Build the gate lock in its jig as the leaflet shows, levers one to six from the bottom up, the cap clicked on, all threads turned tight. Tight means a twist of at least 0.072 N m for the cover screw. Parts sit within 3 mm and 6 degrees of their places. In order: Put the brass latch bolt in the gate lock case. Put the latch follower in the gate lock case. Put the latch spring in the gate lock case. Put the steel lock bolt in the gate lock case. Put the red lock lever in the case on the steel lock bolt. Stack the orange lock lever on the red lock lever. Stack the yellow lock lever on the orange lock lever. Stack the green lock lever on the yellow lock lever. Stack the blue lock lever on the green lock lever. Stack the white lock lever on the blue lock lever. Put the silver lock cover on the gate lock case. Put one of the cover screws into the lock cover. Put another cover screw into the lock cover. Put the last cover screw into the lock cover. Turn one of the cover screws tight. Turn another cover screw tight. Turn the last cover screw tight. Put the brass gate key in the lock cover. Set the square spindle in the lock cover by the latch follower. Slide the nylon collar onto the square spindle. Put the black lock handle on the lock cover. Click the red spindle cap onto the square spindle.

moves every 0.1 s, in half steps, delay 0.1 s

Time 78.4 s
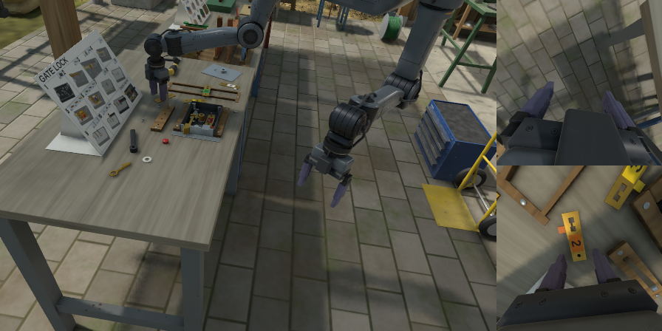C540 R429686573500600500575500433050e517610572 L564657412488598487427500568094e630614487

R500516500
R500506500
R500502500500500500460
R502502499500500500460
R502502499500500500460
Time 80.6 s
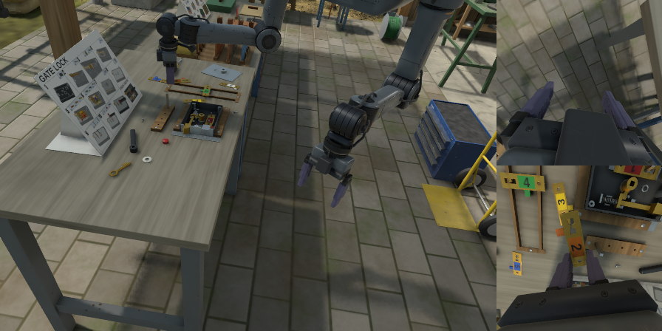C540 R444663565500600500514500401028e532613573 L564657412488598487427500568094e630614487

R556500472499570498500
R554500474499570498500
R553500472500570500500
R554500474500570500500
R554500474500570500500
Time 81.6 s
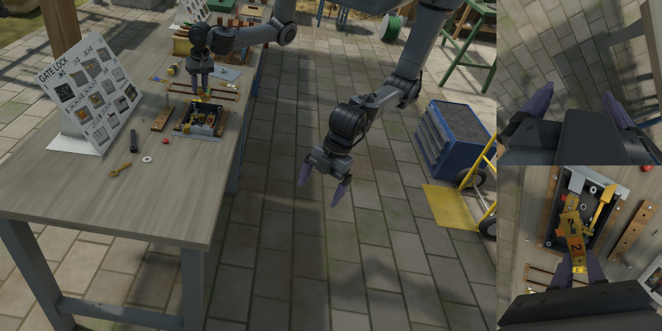C540 R474663550500600500407500464028e548611590 L564657412488598487427500568094e630614487

R550516475499566498500e499494520
R544530477499558498500e514500495
R528540483500536500500e529506469
R510540494500514500500
R503524497
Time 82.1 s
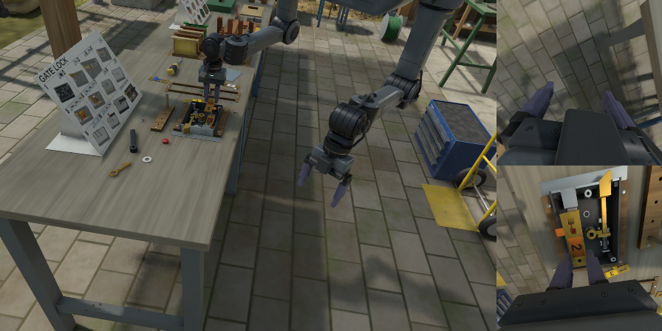C540 R485671544500600500401500512028e551611592 L564657412488598487427500568094e630614487

R502506499500500500500
hold
hold
R500502500 L500502500
R500510500e500510500 L500510500e500510500
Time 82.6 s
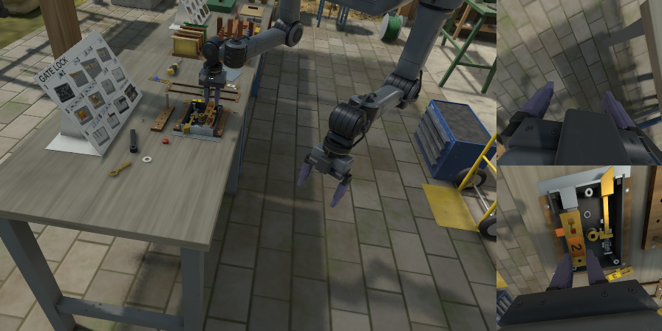C540 R485672544500600500401500513028e554611588 L564657412488598487427500568094e630614487

R498524501e497526503 L500526500e500526500
R500536500e498538504 L500538500e500538500
R500538500e498540504 L500536500e500540500
R500528500e498530504 L500528500e500530500
R498512501e498514501
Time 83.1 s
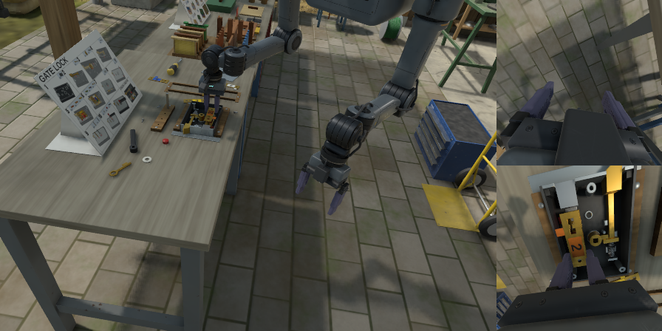C540 R485681544500600500401500513028e554618587 L564665412488598487427500568094e630621487

Re502502499
hold
hold
hold
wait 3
R499508496
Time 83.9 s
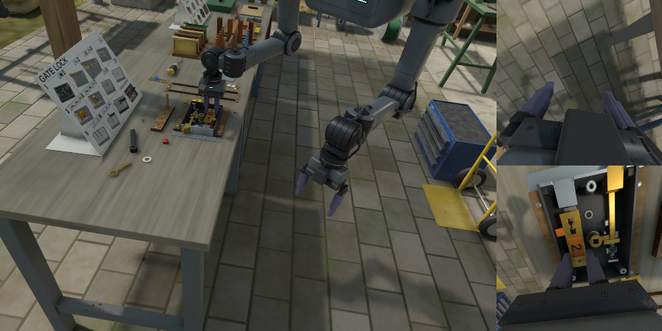C540 R485681544500600500401500513028e554620587 L564666412488598487427500568094e630623487

R499514493
R500512494
hold
hold
hold
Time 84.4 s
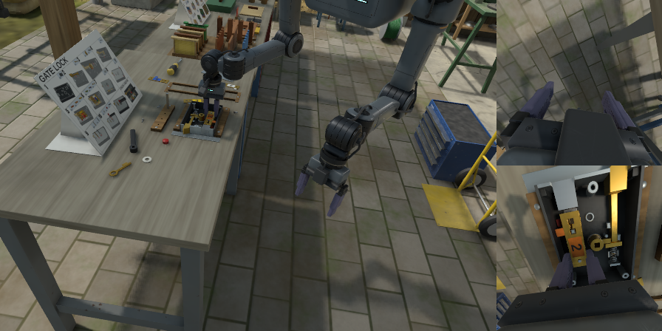C540 R485684544500600500401500513028e555620584 L564666412488598487427500568094e630623487

hold
R500506500
R500514500
R500516497
R500516500
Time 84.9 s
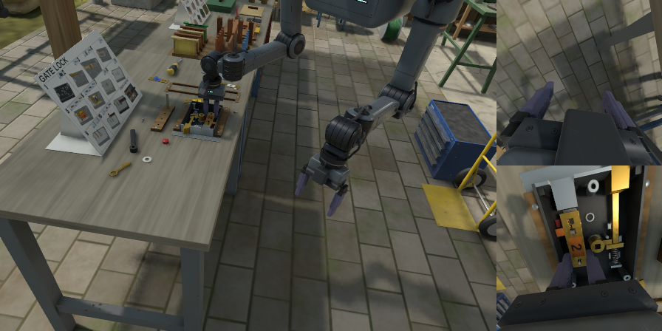C540 R485686543500600500401500513028e557621581 L564666412488598487427500568094e630623487

hold
hold
R500500500
hold
hold
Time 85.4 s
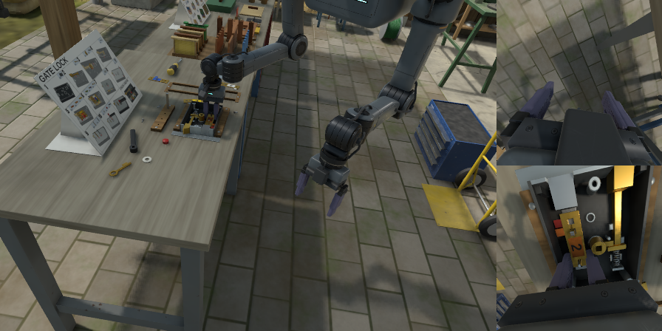C540 R485687544500600500401500513028e559621578 L564666413488598487427500568094e630623487

R500500500501500502510
R500500500500500500505
hold
hold
hold
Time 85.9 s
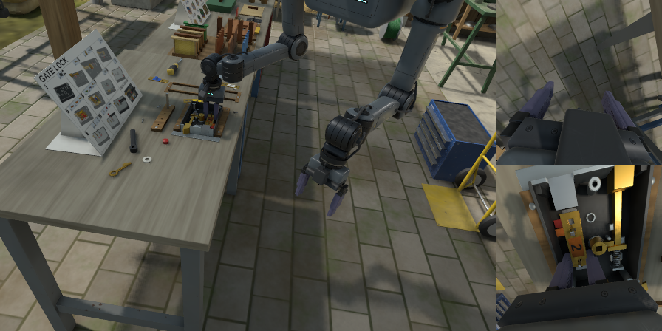C540 R485687543500600500401500513034e559621578 L564666412488598487427500568094e630623487

hold
hold
hold
R500484500
R498464501501504502500
R492448515501514502500
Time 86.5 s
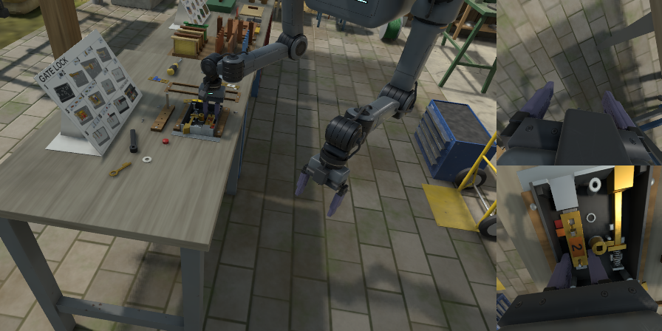C540 R485686543500600500401500513033e558621580 L564666412488598487427500568094e630623487

R491444529500526500500
R486458542499544498500e483490547
R484482551499558498500e511494512
R482496556499562498500e522500494
R480500560500562500500e518502490
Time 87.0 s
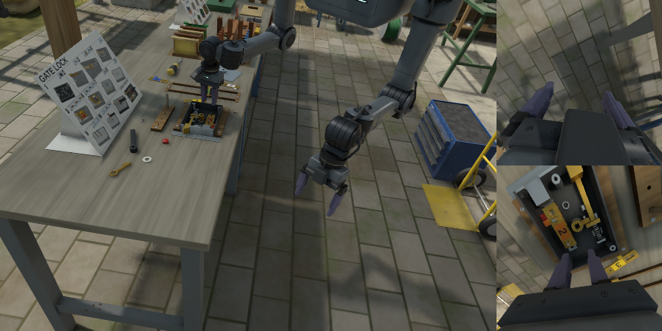C540 R482675552500600500410500544033e550618596 L564666413488598487427500568094e630622487

R479500561500562500500e515502487
R479500561500562500500e509502486
R481500557500562500500e507502483
R479504558501562502500e501504483
R481520554501556502500e500508463
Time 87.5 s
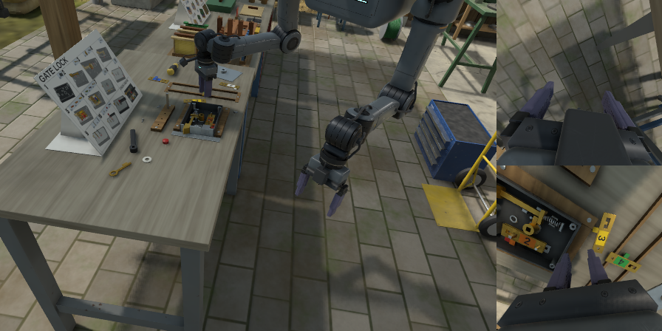C540 R476674569500600499451501587033e554619591 L564666412488598487427500568094e630623487

R483534544500546500500e500512439
R491540524502526499500e503508431
R498536507503508500500e503504439
R500522500501502502500e501502465
Re501502489
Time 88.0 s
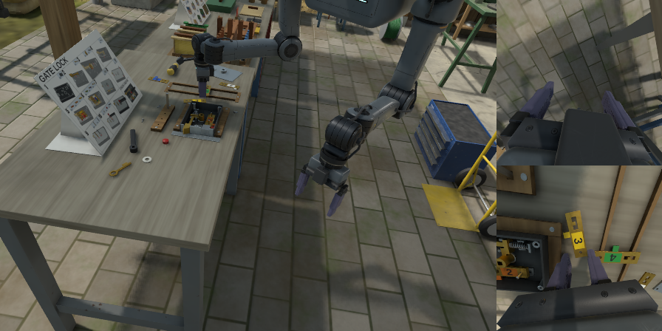C540 R473683578500600500484500599033e554621576 L564666412488598487427500568094e630622487

hold
hold
R500500500
hold
hold
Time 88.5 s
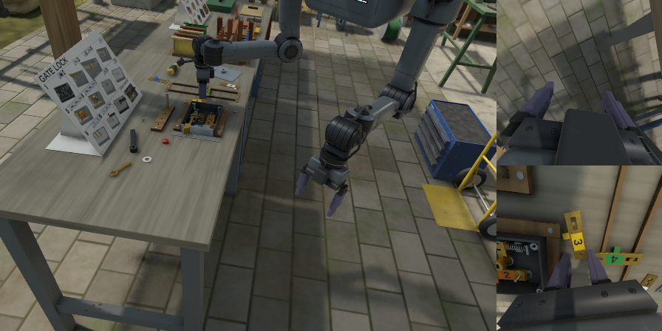C540 R473684578500600500484500599033e554622575 L564666412488598487427500568094e630623487

R498514501500498500500
R498526501
R500530497
R500526500
R500516500
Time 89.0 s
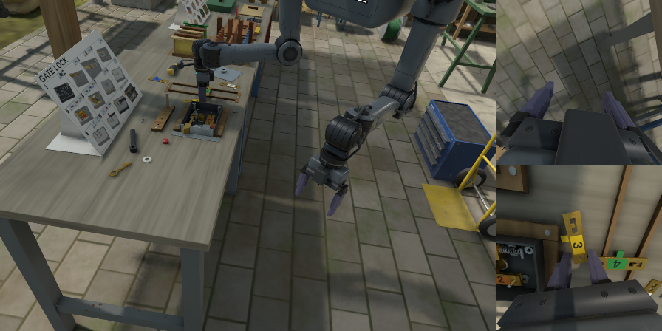C540 R473688578500600500483500599033e553622567 L564666412488598487427500568094e630623487

R500506500
hold
R501500502500500500467
hold
hold
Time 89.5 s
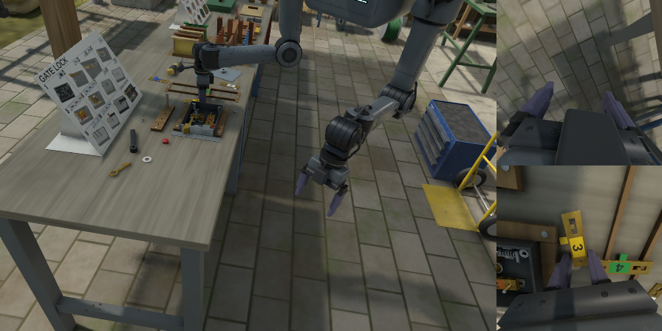C540 R473690578500600500483500599033e553621563 L564666412488598487427500568094e630623487

hold
hold
hold
R500484500
R499462498
R499440496500494500500
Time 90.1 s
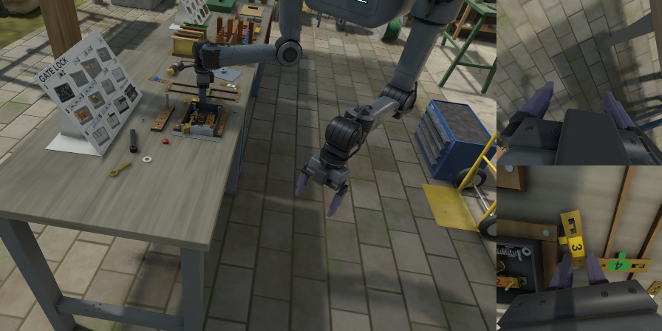C540 R473688578500600500483500599028e553622565 L564666412488598487427500568094e630623487

R504430486500484500500
R515446466499464498500
R521470445499444498500
R520486435499436498500
R520496438500436500500
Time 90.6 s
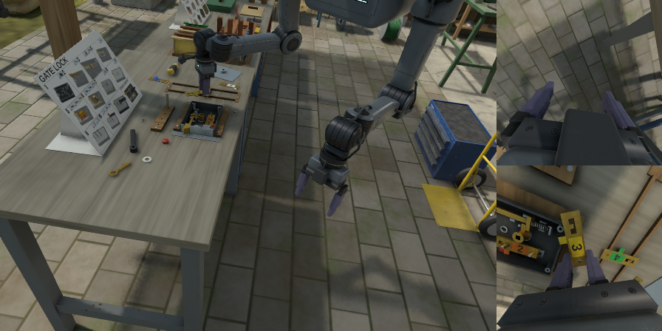C540 R476675569500600501452500588028e555619591 L564666412488598487427500568094e630623487

R520498440498436501500
R521500439497436500500
R523500438499436498500
R520500440500438500500
R518510444498442501500
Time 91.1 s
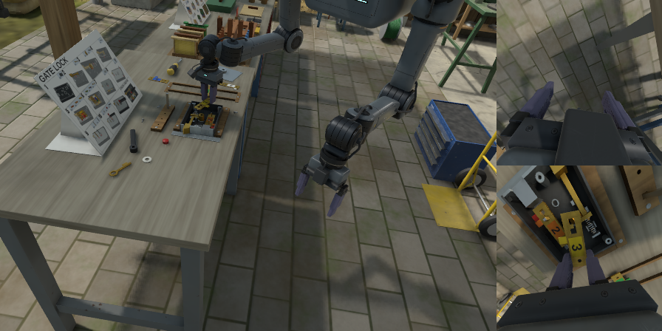C540 R482675552500600501410500544028e556619593 L564666412488598487427500568094e630623487

R517520450498450501500
R514528467500468500500
R505530488500486500500
R500520497
hold
